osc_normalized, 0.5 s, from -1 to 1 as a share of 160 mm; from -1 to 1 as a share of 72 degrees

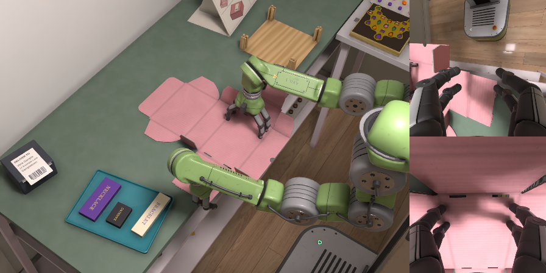R 524 -70 16, 0 1 -100, -100 0 0, 114, tips 19 -65 146, 18 65 146, -18 65 147, -18 -65 146. L 448 234 52, -16 -40 -90, -5 92 -40, 64, tips 18 40 147, 18 -40 147, -18 -40 147, -18 40 147. Base. Camera 58 916 1365, 33 -51 -80, -82 -57 3

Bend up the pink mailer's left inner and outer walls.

[0.000, 0.000, 0.001, 0.000, 0.000, 0.000, -0.56, 0.000, 0.000, 0.000, 0.000, 0.000, 0.000, 0.000, 0.000, 0.000, 0.000, 0.000, 0.000, -0.002, -0.167, -0.087, -0.028, -0.012, 0.004, -0.02, 0.000, 0.000, 0.000, 0.000, 0.000, 0.000, 0.000, 0.000, 0.000, 0.000, 0.000, 0.000, 0.000, 0.000, 0.000]
